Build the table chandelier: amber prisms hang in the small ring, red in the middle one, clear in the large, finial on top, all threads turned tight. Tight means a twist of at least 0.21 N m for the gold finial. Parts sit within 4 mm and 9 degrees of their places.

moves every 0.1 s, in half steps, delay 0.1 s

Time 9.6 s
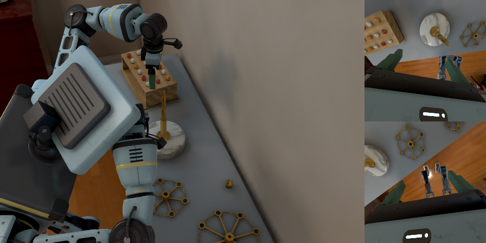C548 R470734417501600500493500400110e476714348 L479727512500600500494500400110e411691543

hold
R500494500 L500494500
R500480500e498482501 L498480499e496480499
R498464499e496466501 L498462499501500498500e494460498
R498452499501500498500e492454500 L500450500e493448496
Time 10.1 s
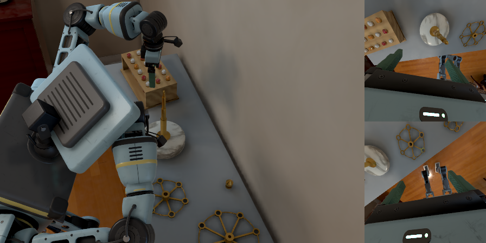C548 R470731417501600500493500400110e476712348 L478723512500600500494500400110e411689543

R500446500e491450502 L500446500e496446493
R500450500e491454502 L500452500e495450494
R499458502e494458500 L500460500e497454497
R500464500e494462500 L500466500e497456497
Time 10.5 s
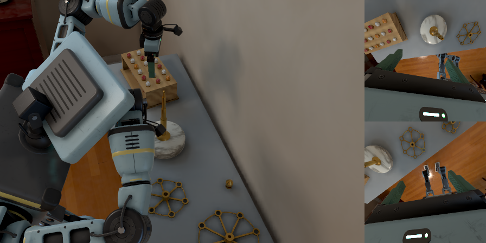C548 R470720417502600500493500400110e474701349 L478712512501600501494501400110e410677542

R502474501e494468498 L502472501e498458499
R502490499499500502500e497484497 L502488501499500502500e502472501
L502502501
hold
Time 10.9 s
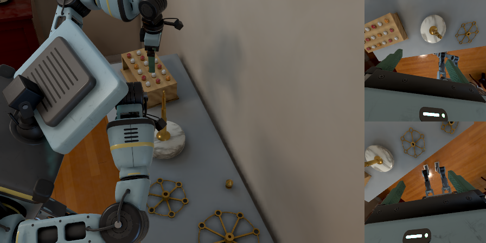C548 R470715417501600500493500400110e473695348 L479708512500600500494500400110e409669541

L500498500
hold
hold
B500503501
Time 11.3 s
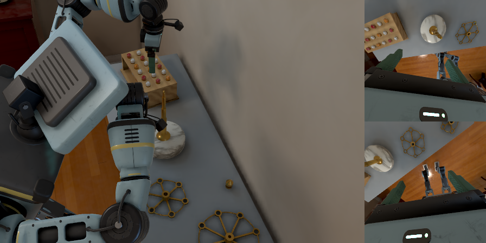C548 R470715417501600500493500400110e473695348 L479708512500600500494500400110e410669541

B500509502
B501516503
R500500506 B501523504
B501528505
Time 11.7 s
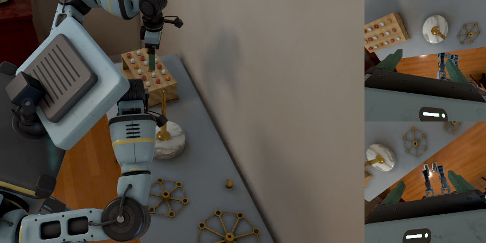C548 R470715422501600500494500400110e473695352 L478708517500600501495501400110e409669545

B501531506
B501532506
B501532506
B501529505
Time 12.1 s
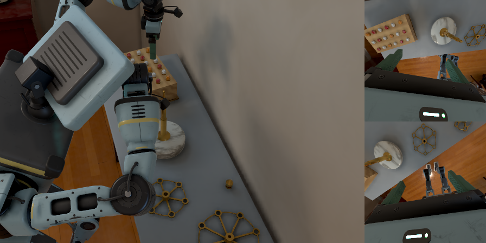C548 R471715438501600500496500400110e476695367 L478708533500600500497500400110e408669559

B501524504
B501518503
B501511502
hold
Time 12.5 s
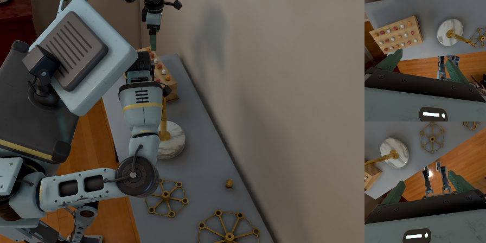C548 R472715449501600500497500400110e477695380 L477708545500600500498500400110e407669570

hold
hold
hold
hold
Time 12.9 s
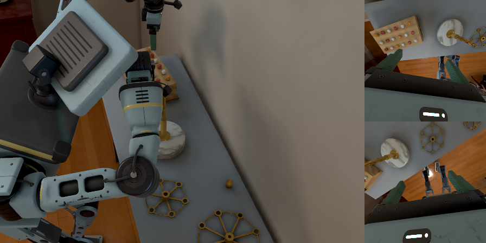C548 R472715449501600500497500400110e477695381 L477708544500600500498500400110e407669571

hold
hold
R501502496500498500460 L501502502
R508518479504492495460e501496467 L509516517
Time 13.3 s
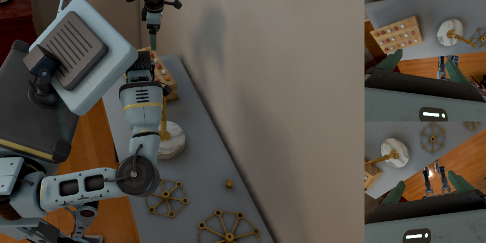C548 R472715449501600500497500400110e477695381 L477708544500600500498500400110e407669571

R518538461505486491460e501488427 L517534534
R526554441508478488460e496492399 L525550551
R529562429511472484471e494520392 L532560562e505520512
R530568426511472484500e490550393 L535566566e514534517
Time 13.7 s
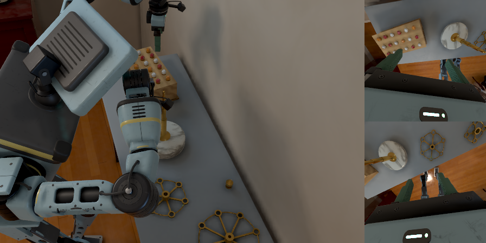C548 R477725439508600505511504401057e477694367 L482717553500600500498500400110e408674574

R532568426511472484500 L534564568501500498500e518542518
R532568426509470484500 L532566568
R530568426509470484500 L529562563
R530568426511472484500 L525550551
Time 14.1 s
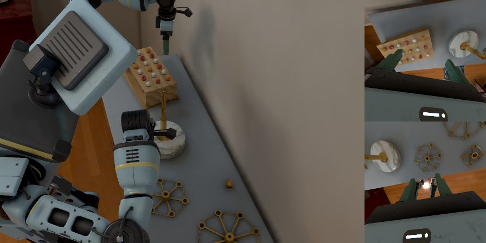C548 R483740423518597516534509406049e473707343 L489731568500600499498499400110e412681577

R530568426511472483500 L518534539
R530568426509472482500 L511518520
R528566427509472484500
R528566427509470484500
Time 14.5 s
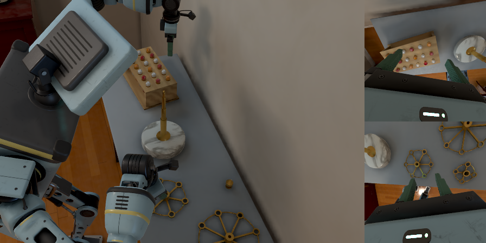C548 R490755406526592528555510417049e459720320 L493738575500600500498500400110e415683577

R530566427509470482500e411522428
R530568427511470483500e414514439
R528566427511472484500e420510452
R528566427509472484500
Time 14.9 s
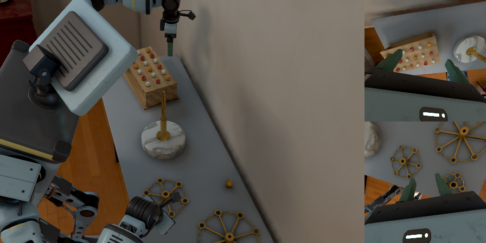C548 R496770390529586542573508432049e440726304 L493738575500600500498500400110e415684577

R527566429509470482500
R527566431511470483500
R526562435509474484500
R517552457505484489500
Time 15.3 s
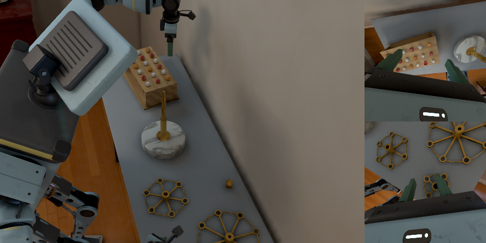C548 R502785374529579555587503450049e427728298 L493737575500600500498500400110e415683577

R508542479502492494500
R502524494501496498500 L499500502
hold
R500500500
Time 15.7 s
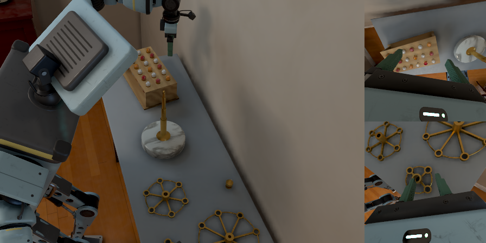C548 R504792369528576558590500455049e425731298 L493737575500600500498500400110e415683577

hold
R498500501
R489500516
R480498532
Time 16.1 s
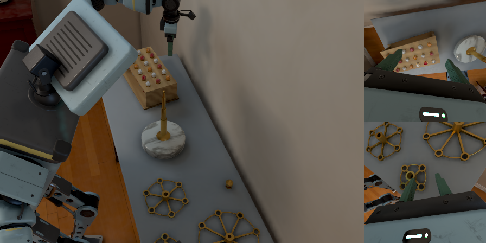C548 R504792370529577558589500455049e425731298 L493737575500600500498500400110e415683577

R475498543
R472498544
R477498537
R484500525
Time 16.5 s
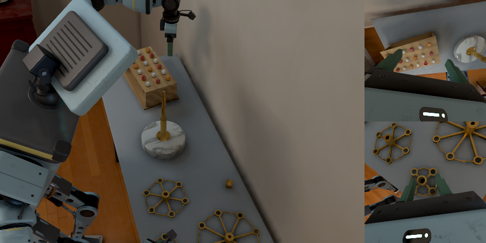C548 R498792379529577558590500455049e425732299 L493737575500600500498500400110e415683577

R492500512
hold
hold
hold
R500520500e504500501
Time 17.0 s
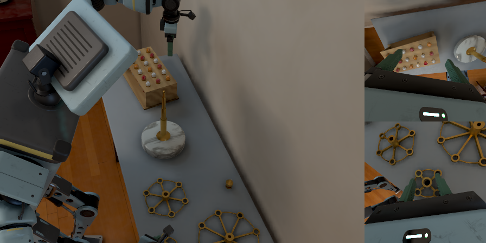C548 R497792381528577558590500455049e426732299 L493737575500600500498500400110e415683577

R500540500
R502540501
R500532500
R500520500
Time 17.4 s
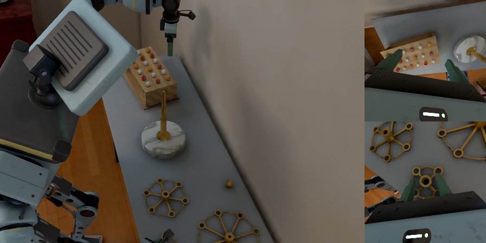C548 R497799381528577558590500456049e427734300 L493737575500600500498500400110e415684577

hold
hold
R500500500500500500460
R500500500500500500460
R500500500500500500460
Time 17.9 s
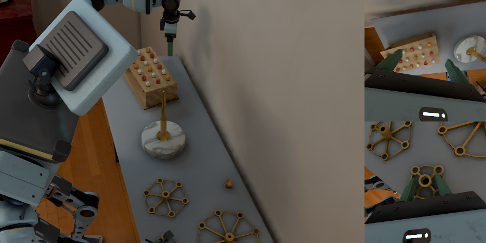C548 R497801381528577558590500456049e427735300 L493737575500600500498500400110e415684577

R500500500500500500465
hold
hold
R500494500
R500474500
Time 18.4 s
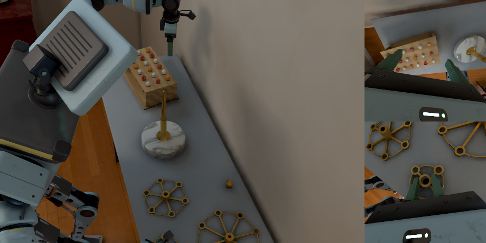C548 R497801381528577558590500455029e427735300 L493737575500600500498500400110e415684577

R500452506
R497432530500498500500
R494422555501496498500
R491424572500496500500
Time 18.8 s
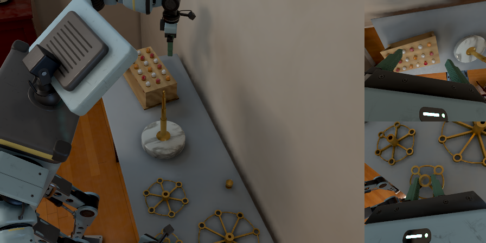C548 R497792384528577558590500456029e427733300 L492737575500600500498500400110e415684577

R491430581500494500500
R490430585500494500500e559494532
R490430585500496500500e564492538
R490430585500496500500e565492542
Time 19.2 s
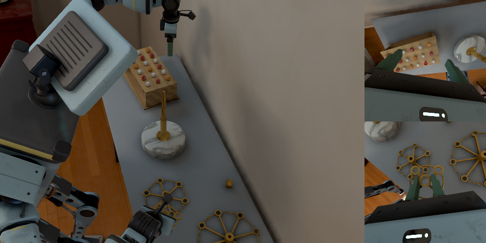C548 R495776401526577558591500459029e438732305 L493737575500600500498500400110e415683577

R490432583502494499500e565490548
R490430583502494499500
R490432583500494500500
R490430583
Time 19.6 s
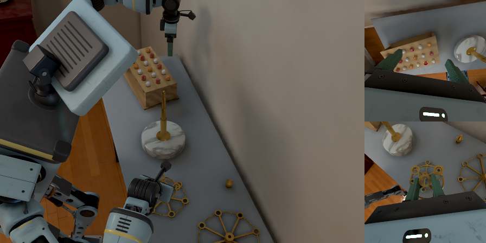C548 R492760420524576560593500463029e453730315 L493738575500600500498500400110e415684577

R490430583502496501500
R490430583502494501500
R490430583500494500500
R490432583e547450583
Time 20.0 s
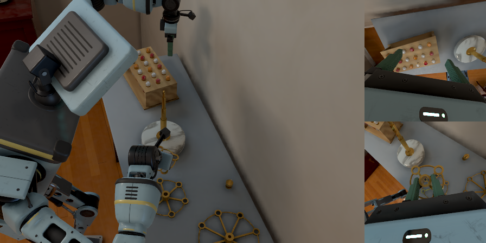C548 R490745438521577561594500466029e467724332 L493737575500600500498500400110e415684577

R490432583501496498500
R490434585501494498500
R491438589502494501500
R493448594502496501500
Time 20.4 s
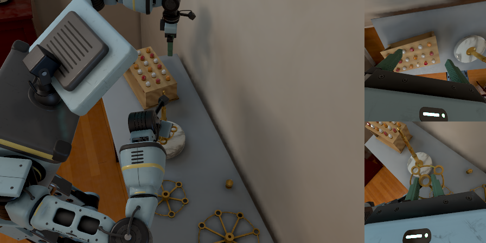C548 R488730457520577561595499470029e476713350 L493737575500600500498500400110e415684577

R496458599500496500500
R499474604501494498500e506468602
R501486604502494499500e499478596
R502496601e493486594
